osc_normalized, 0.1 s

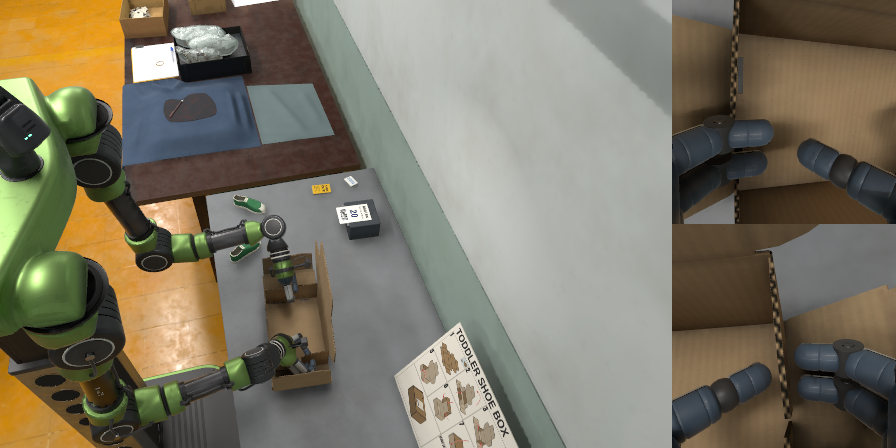R 501 -113 46, 64 -5 -77, -8 -100 0, 14, tips 0 -16 129, 12 15 130, -12 15 131. L 491 91 79, 15 -25 -96, -13 -96 23, 16, tips 0 17 129, 12 -15 130, -12 -17 131. Base. Camera 375 -738 1444, 18 61 -77, 97 -25 3

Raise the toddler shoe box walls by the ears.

[-0.010, 0.003, 0.022, -0.008, 0.020, -0.014, 0.68, 0.000, -0.022, 0.007, 0.000, 0.027, 0.006, 0.000, 0.021, 0.000, 0.000, 0.000, 0.000, 0.000, 0.000, 0.000, 0.71, 0.000, 0.000, 0.000, 0.000, -0.006, 0.000, 0.000, 0.000, 0.000, 0.000, 0.000, 0.000]
